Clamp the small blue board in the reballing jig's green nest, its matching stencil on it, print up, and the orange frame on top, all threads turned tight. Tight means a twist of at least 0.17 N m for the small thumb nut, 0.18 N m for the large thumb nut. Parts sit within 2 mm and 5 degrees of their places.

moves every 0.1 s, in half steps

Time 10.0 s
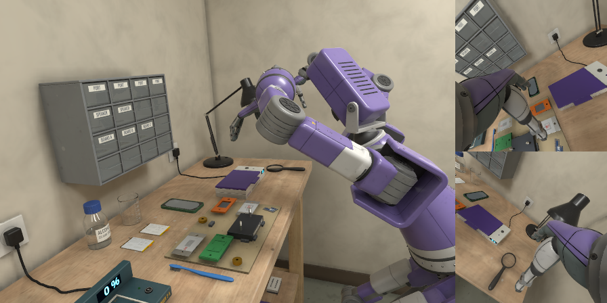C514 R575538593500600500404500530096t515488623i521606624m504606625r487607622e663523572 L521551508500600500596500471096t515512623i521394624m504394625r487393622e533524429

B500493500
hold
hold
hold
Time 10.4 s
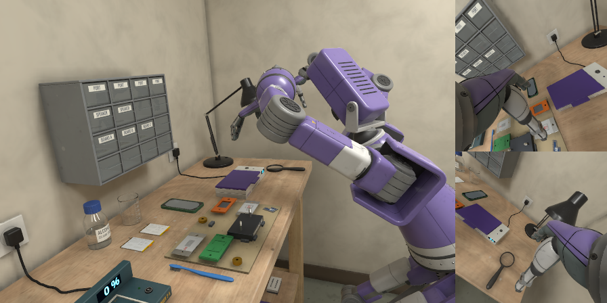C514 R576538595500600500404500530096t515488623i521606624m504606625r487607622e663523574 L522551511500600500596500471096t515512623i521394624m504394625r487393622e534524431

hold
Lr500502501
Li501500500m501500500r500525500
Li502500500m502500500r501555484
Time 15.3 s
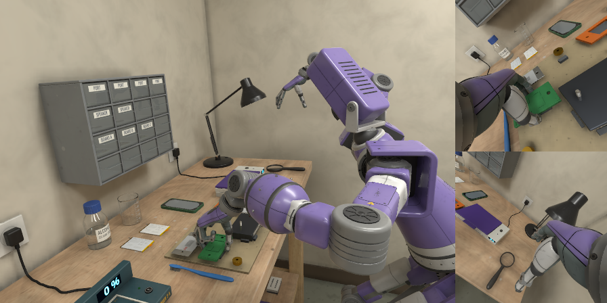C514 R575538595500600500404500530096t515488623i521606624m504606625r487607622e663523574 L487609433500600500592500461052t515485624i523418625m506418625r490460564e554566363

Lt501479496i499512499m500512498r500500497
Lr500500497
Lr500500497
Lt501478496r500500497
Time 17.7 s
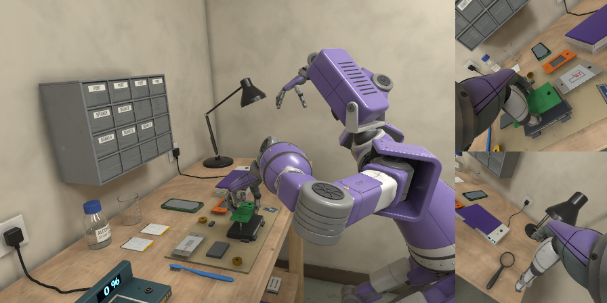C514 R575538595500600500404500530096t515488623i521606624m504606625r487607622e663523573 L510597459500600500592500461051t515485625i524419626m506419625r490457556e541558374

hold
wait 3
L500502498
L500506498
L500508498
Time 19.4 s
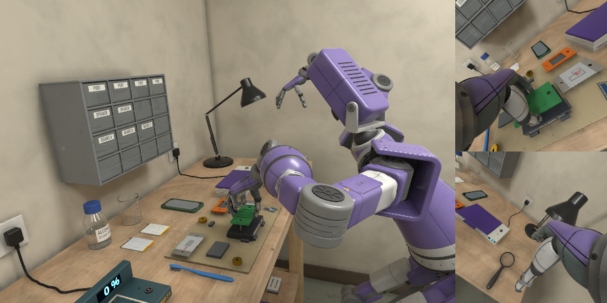C514 R575538595500600500404500530096t515488623i521606624m504606625r487607622e663523573 L510599458500600500592500462051t516485625i524419626m506419625r490457556e542559374

L500504502490502495500
L498506504490502495500
L498508504490500497500
L500510502t500478496
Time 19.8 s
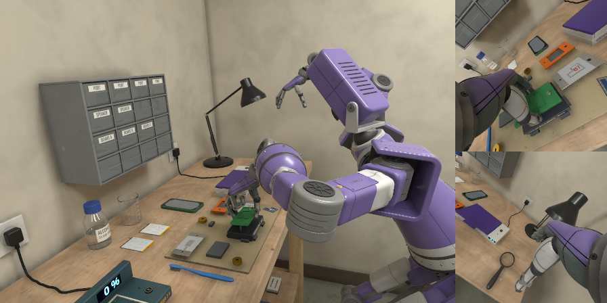C514 R575538595500600500404500530096t515488623i521606624m504606625r487607622e663523573 L509600459503600492592494461051t516485625i524419626m506419625r490457556e539559377

L500510502
L500510500
L500508500504500500500
L500510498508500503500
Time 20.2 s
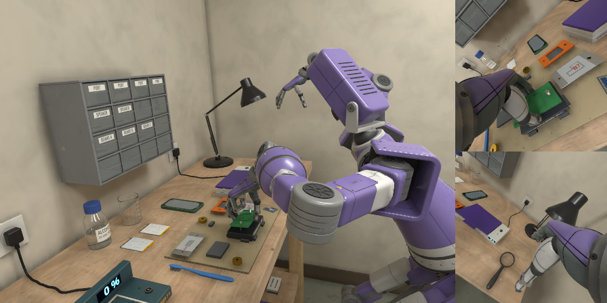C514 R575538595500600500404500530096t515488623i521606624m504606625r487607622e663523573 L509602459503600493592494461051t515485625i524419626m506419625r490457556e539560377

L502510496513500507500
L502510496
L502508498504500502500
hold
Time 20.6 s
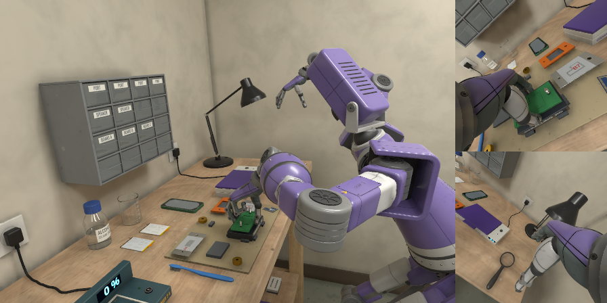C514 R575538595500600500404500530096t515488623i521606624m504606625r487607622e663523573 L510604458500600499592500461051t515485625i524419626m506419625r490457556e541562374

L500502500
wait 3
Lt501489499i499505500m500505499
Lt500499500i500500501m500501500
Lt500501500i500499500m500499500
L500504500t500501500i500498500m500498500
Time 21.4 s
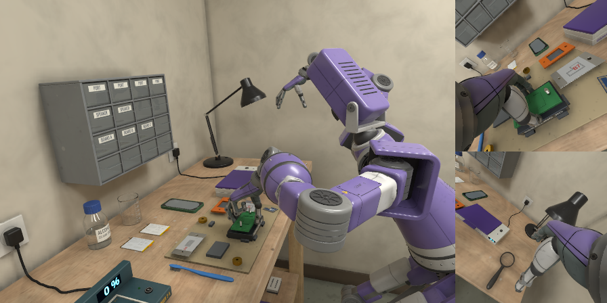C514 R576538595500600500404500530096t515488623i521606624m504606625r487607622e663523573 L510604458500600499592500461053t515486625i524419626m506418626r490457556e542562374

Lt500501500i500498500m500498500
Lt500502500i500496500m500497500
Lt500508500i500492500m500493500r500501504
Lt500506500i500491500r500502506
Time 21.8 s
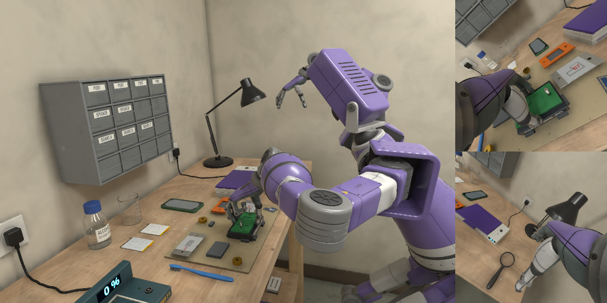C514 R576538595500600500404500530096t515488623i521606624m504606625r487607622e663523573 L510604459499600499592500461060t515490625i524415626m506415625r490458557e542562374

Li500493499m500494500r500502507
Li500501499m500495500r500501505
Li500503500m500497500r500500504
Lm500502500r500500503
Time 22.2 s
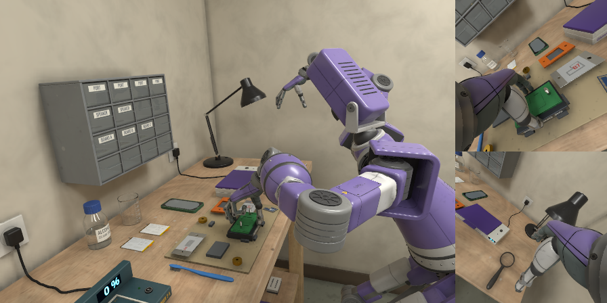C514 R575538595500600500404500530096t515488623i521606624m504606625r487607622e663523573 L510605458500600499592500461069t515494625i524410625m506409625r490460564e542562374

Lt500495500i500503500m500503500r500500501
Lt500487499i499507500m500507499r500500498
Lt501479498i499511500m500510499r500500497
L500496500t501484498i499510500m500509499r500500497
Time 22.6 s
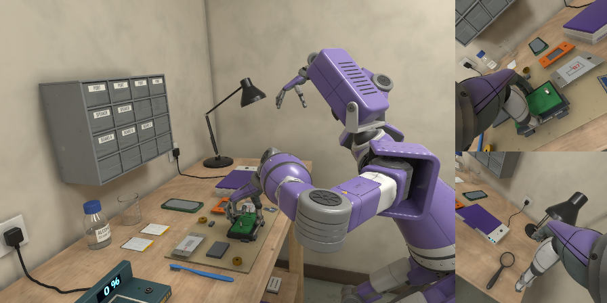C514 R575538595500600500404500530096t515488623i521606624m504606625r487607622e663523573 L510605458500600499592500461060t515488625i524415625m506412625r490460564e541562374

L500488500t500490499i500506500m500507500r500500497
L500472500t500494500i500505500m500505500r500500497
Re502500500 L500452500t500504501i500499500m500497501e502476500
L500446500t500508501i500498500m500500501r500500505
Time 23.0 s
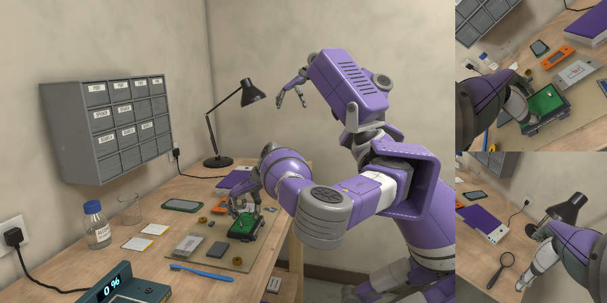C514 R575538595500600500404500530096t515488623i521606624m504606625r487607622e663523573 L510599458500600499592500461049t515482625i523419626m506417625r490460560e542559374

L500450500502500500500t500511500i500493500m500496500
L500466500m500496500
hold
hold
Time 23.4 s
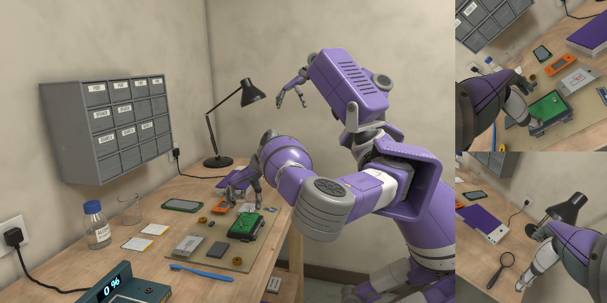C514 R576538595500600500404500530096t515488623i521606624m504606625r487607622e663523573 L510592458500600500592500461064t515492625i523413626m506413625r490460566e542556374

Lt500501500
L500500500
hold
hold
L498500500
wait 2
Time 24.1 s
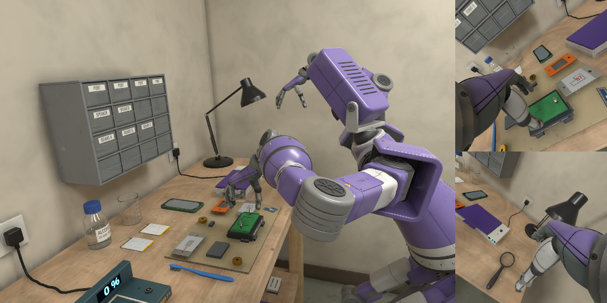C514 R575538595500600500404500530096t515488623i521606624m504606625r487607622e663523573 L510592458500600500592500461066t515494625i523413626m506412626r490460566e542557374

hold
Lt500501500i500498500m500502499
Lt500506500i498493500m499517493
Lt500512500i495489500m499534478
Lt500513500i494489500m500537461
Lt500512498i494489498m501525462
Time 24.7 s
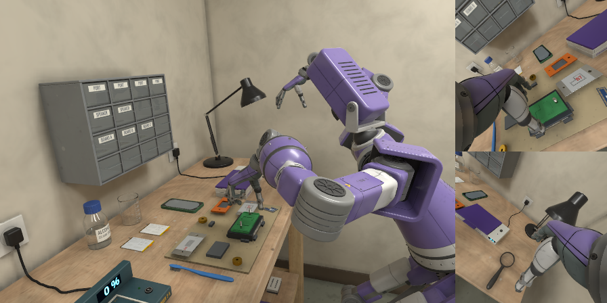C514 R575538595500600500404500530096t515488623i521606624m504606625r487607622e663523573 L510592458500600500592500461066t515505625i519401626m505447602r490460566e542557374

Lt500507498m501510476
hold
Lm500501494
hold
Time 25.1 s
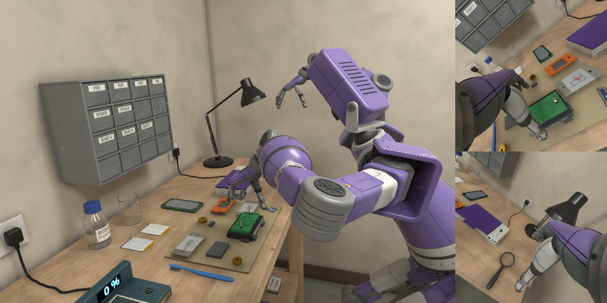C514 R575538595500600500404500530096t515488623i521606624m504606625r487607622e663523573 L510592458500600500592500461071t515512623i515395624m506457578r490460566e542557374

hold
L515500519500512500500t500496501i500501500m500500499
L529500538500526500500t500488502i500506502
L536500550500532500500t500485500i499511501
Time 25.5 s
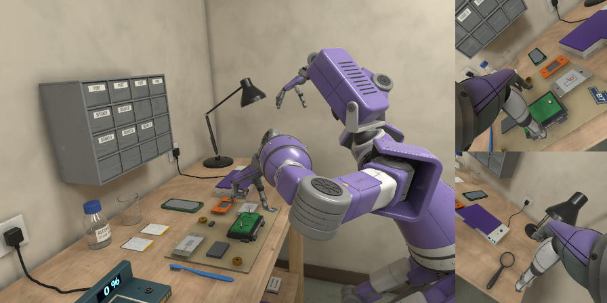C514 R575538595500600500404500530096t515488623i521606624m504606625r487607622e663523573 L513592462500600500588500453065t515508624i515399625m506457575r490460566e540556376

L538500554500534500500t500486496i500511500
L540500555500536500500t500488490i500509497
L538500554500536500500t501488484i500509489
L540500555500536498500t501490487i501512483e478492534
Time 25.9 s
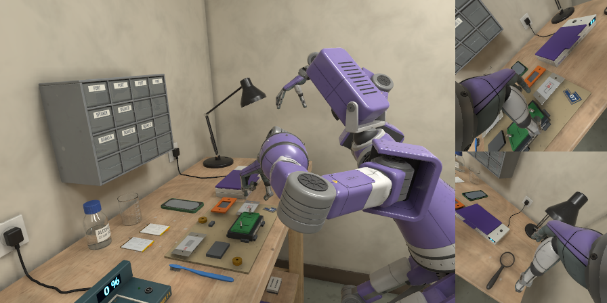C514 R575538595500600500404500530096t515488623i521606624m504606625r487607622e663523573 L521592474500600500573500432038t516489615i515414622m506457575r490460566e535556382

L540500557502536498500t501491492i501510486e479492538
L538500554502536500500t500497497i501509492e481494537
L538500552500534500500t500496499i500503498
L533500546500530500500i500504499
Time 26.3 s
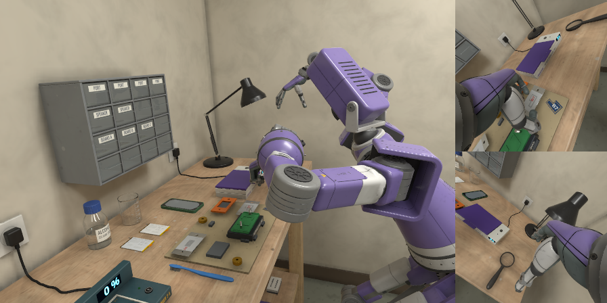C514 R575538595500600500404500530096t515488623i521606624m504606625r487607622e663523573 L528592484500600500555500417025t516481607i516425608m506457575r490460566e531554391

L525500536500530500500t500498499i500502499m500500499
L513500519500556498500t501500500i500502500
L504500506500586498500t500500499i500502500
L498502500502602500500t500501500i500500501
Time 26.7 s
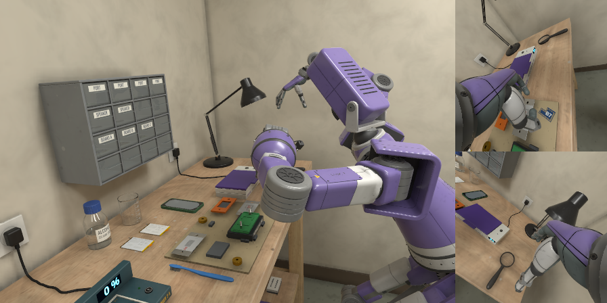C514 R576538595500600500404500530096t515488623i521606624m504606625r487607622e663523574 L533592491500600499514499401022t517479606i517428607m506457574r490460566e529558394

L498502500502606500500t500499500m500500501
L500502500502606500500e479528550
L500502500502608500500
L500514500500576500500
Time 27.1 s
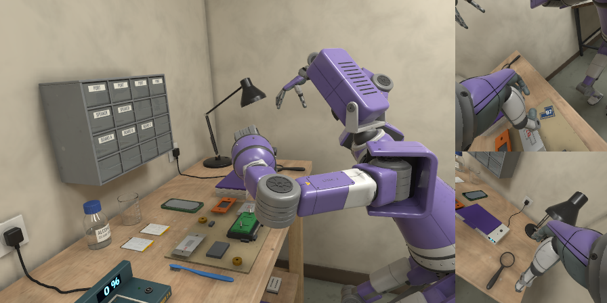C514 R575538595500600500404500530096t515488623i521606624m504606625r487607622e663523573 L533592491500600500440500420021t517478606i517428608m506457575r490460566e525565404

L500532500500534500500
L500546498
L500552498e503520492
L500544500
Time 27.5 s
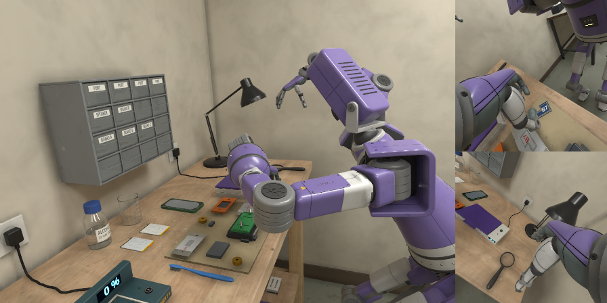C514 R576538595500600500404500530096t515488623i521606624m504606625r487607622e663523573 L533601491501600500429500430021t517478606i517428608m506457575r490460566e524570406

L500532500
L500520500
L500508500
hold
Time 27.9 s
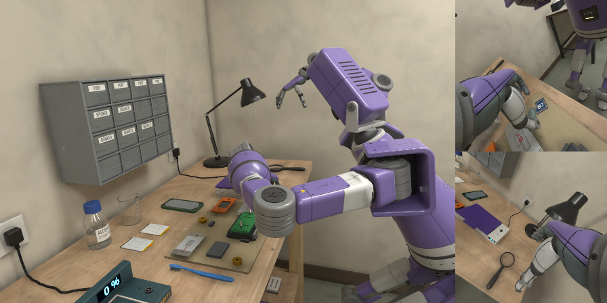C514 R575538595500600500404500530096t515488623i521606624m504606625r487607622e663523574 L533606491500600500429500429021t517478606i517428608m506457575r490460566e524572405

hold
hold
L500520500
L502542500
L502546500
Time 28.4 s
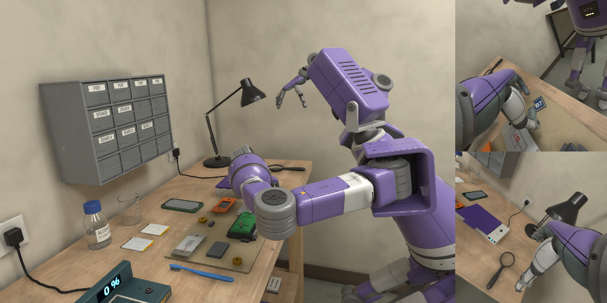C514 R576538595500600500404500530096t515488623i521606624m504606625r487607622e663523574 L533608491500600500429500429021t517478606i517428608m506457575r490460566e525574405

L500538500
L500524500
L500512500
hold
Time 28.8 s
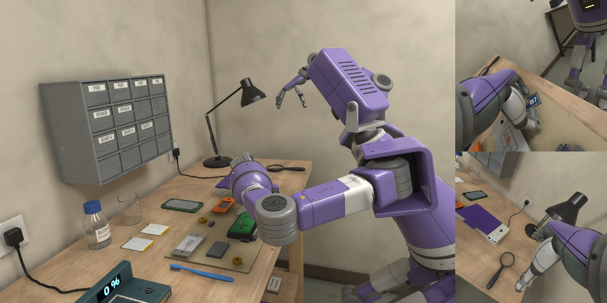C514 R576538595500600500404500530096t515488623i521606624m504606625r487607622e663523574 L533615491500600500429501429021t517478606i517428607m506457575r490460566e525577405

hold
Lt500498500i500502500
Lt500495500i500505500
hold
hold
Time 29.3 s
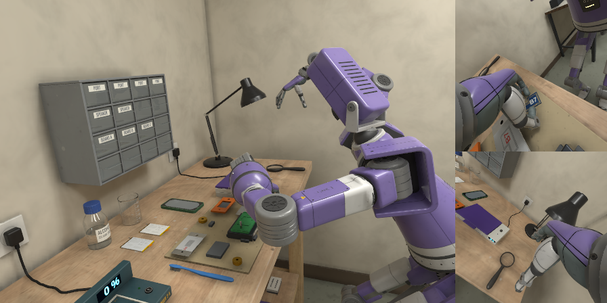C514 R576538595500600500404500530096t515488623i521606624m504606625r487607622e663523574 L533615491500600500429500429015t517475606i517432607m506457575r490460566e525577405

Li501504501
Lt501498500i501504501
Lt501497500i501504500
Lt500500499i500501499m500500499
Lt500497498i500503498m500500497r500500498
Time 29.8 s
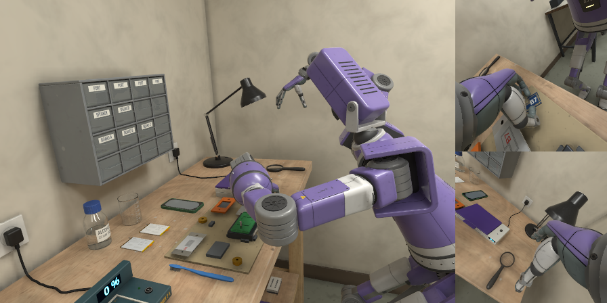C514 R576538595500600500404500530096t515488623i521606624m504606625r487607622e663523574 L533615491500600500429501429014t517474607i518433608m506457575r490460566e525577405

Lt500495498i500506498r500500497
Lm500500497
Lt500495498i501507498m500500497r500500497
Lm500500497r500500497
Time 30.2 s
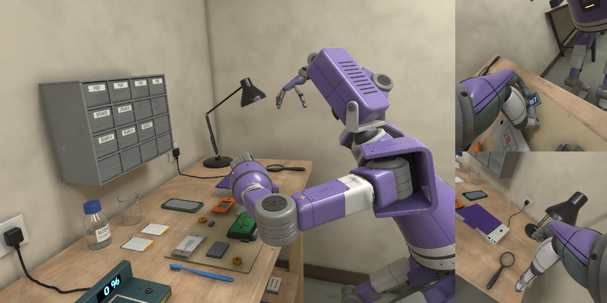C514 R576538595500600500404500530096t515488623i521606624m504606625r487607622e663523574 L533615491500600500429500429014t517474606i517433607m506457571r490459563e525577405

Lt500494498m500500497
Lm500500497r500499497
L500502500
L500494500m500500497r500499497
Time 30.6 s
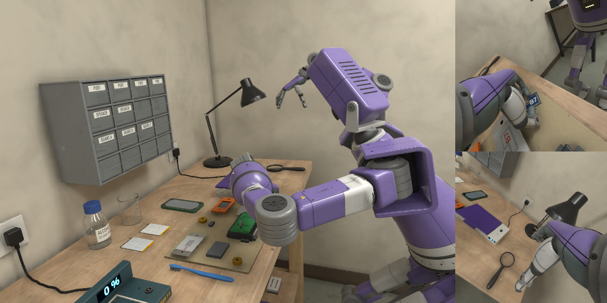C514 R576538595500600500404500530096t515488623i521606624m504606625r487607622e663523574 L533615491500600500429500429014t517474606i517433607m506457567r490459559e525577405

L500488500
L500482500m500500497r500499498
L500478500500498500500e498480498
L500462500500488500500
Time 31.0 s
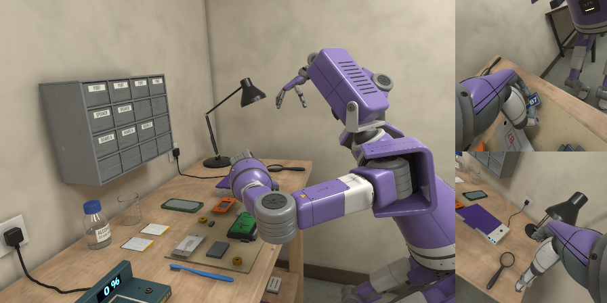C514 R575538595500600500404500530096t515488623i521606624m504606625r487607622e663523574 L533612491500600500429500429014t517474607i517433607m506457564r490458556e525575405

L500444500500478500500m500498499r500499499
L500430500500470500500
L500424500500468500500
L500436500500472500500
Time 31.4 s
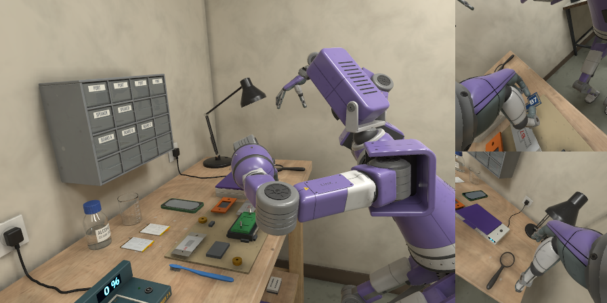C514 R575538595500600500404500530096t515488623i521606624m504606625r487607622e663523573 L533598491500600500445500417015t517474607i517433607m506455563r490457556e525567402

L500454500500472500500
L498474500500442500500e514464465
L500492500500408500500
L502500498500396500500
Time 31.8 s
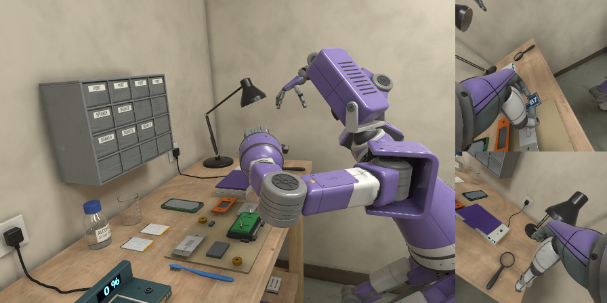C514 R575538595500600500404500530096t515488623i521606624m504606625r487607622e663523573 L533592491500600499485499401015t517474607i517433607m506455563r490457555e528560396

L502500500500398500500
L500500502502394498500
L498500500502394500500
L487498483502416500500
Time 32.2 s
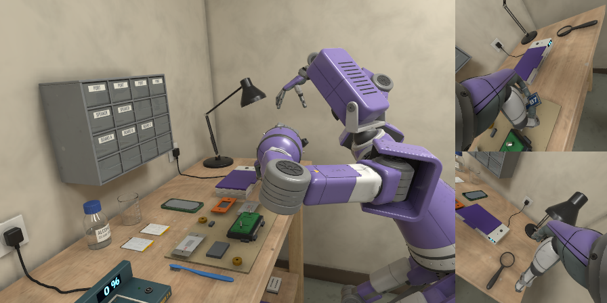C514 R575538595500600500404500530096t515488623i521606624m504606625r487607622e663523573 L533592490500600500558500418015t517474607i517433607m506455563r490457555e528552397

L471498462500450500500e509486483
L454500437500470500500e524502444
L440500418500470500500e535510425
L436500410500468500500
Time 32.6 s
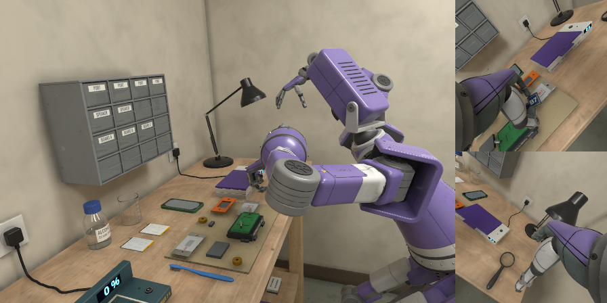C514 R575538595500600500404500530096t515488623i521606624m504606625r487607622e663523573 L524592478500600501580500440015t517474607i517433607m506455563r490457555e533552388

L434502410498466500500
L442522420498470500500
L451544435500476500500
L467552456500484500500
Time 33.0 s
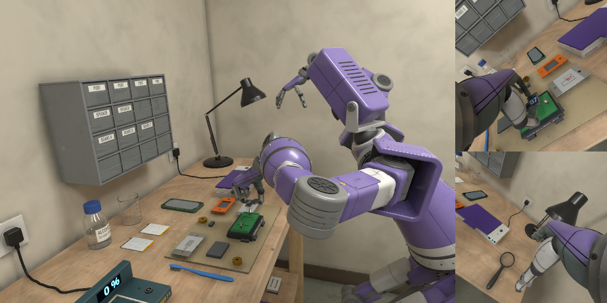C514 R575538595500600500404500530096t515488623i521606624m504606625r487607622e663523574 L511596461500600500591500459015t517474607i517433607m506455563r490457555e540557376

L487548481
L498532496498498500500
L500516500
hold
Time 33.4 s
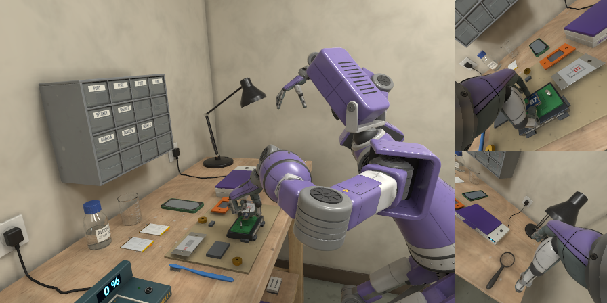C514 R575538595500600500404500530096t515488623i521606624m504606625r487607622e663523574 L509603459500600500592499462015t517474607i517433607m506455563r490457555e542561374

hold
L500500500
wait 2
L498508500498498506500
L498514500499498512500e500498500
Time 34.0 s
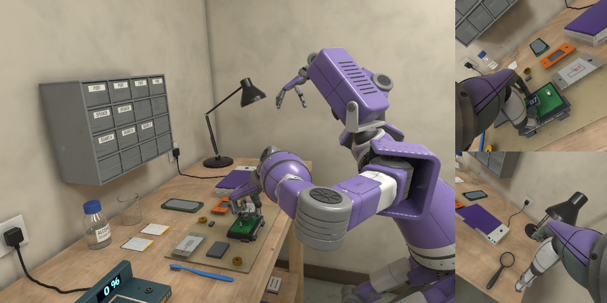C514 R575538595500600500404500530096t515488623i521606624m504606625r487607622e663523573 L509604459499600499593501462015t517474607i517433607m506455563r490457555e541561374

L500514502499498512500
L500510500
L500510500500500502500
L500506500
